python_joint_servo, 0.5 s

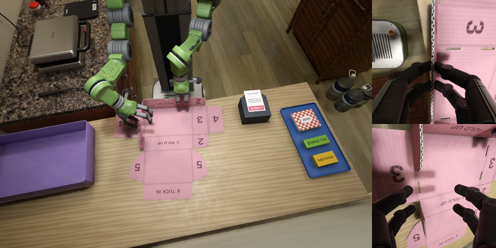R joints 2 8 48 61 147 146 41, 568 -109 83, 7 41 -91, -1 91 41, 66, tips 18 -41 147, 18 41 146, -18 41 146, -18 -41 146. L joints -20 -27 77 66 122 143 -37, 450 72 56, 11 -1 -99, 99 0 11, 0, tips 18 5 145, 18 -7 146, -18 -7 145, -18 5 146. Torso joints 707. Base. Camera 987 109 897, -43 -3 -90, 3 100 -4
right.servo_j([0.030, 0.145, 0.837, 1.072, 2.572, 2.552, 0.711])
right.gripper.move(0.066)
right.move_thumb(0.018, -0.041, 0.147)
right.move_index(0.018, 0.041, 0.146)
right.move_middle(-0.018, 0.041, 0.146)
right.move_ring(-0.018, -0.041, 0.146)
left.servo_j([-0.348, -0.479, 1.352, 1.156, 2.132, 2.489, -0.644])
left.gripper.move(0.000)
left.move_thumb(0.018, 0.005, 0.145)
left.move_index(0.018, -0.007, 0.146)
left.move_middle(-0.018, -0.007, 0.145)
left.move_ring(-0.018, 0.005, 0.146)
torso.move(0.707)
base.move(0.000, 0.000, 0.000)

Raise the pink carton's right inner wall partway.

right.servo_j([0.320, 0.132, 1.035, 0.774, 2.442, 2.811, 0.233])
left.servo_j([-0.344, -0.478, 1.361, 1.142, 2.125, 2.497, -0.657])
left.gripper.move(0.001)
left.move_thumb(0.018, -0.023, 0.126)
left.move_index(0.018, 0.039, 0.108)
left.move_middle(-0.018, 0.036, 0.110)
left.move_ring(-0.018, -0.038, 0.112)
